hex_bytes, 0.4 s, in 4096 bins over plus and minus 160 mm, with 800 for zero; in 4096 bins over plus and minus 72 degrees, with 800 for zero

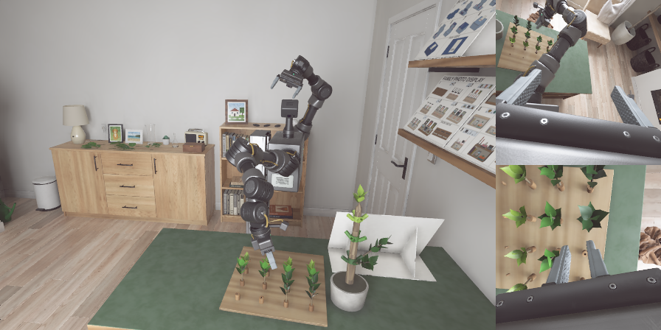R 95 655 951, 33 94 -2, 9 -5 -99, 26. L 178 94 1576, -48 59 -65, -88 -35 33, 110. Base. Camera 1627, 0 29 96, 100 -1 0

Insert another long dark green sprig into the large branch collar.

6498D4B3D7E7A2E899C36800800800800800800000800800800
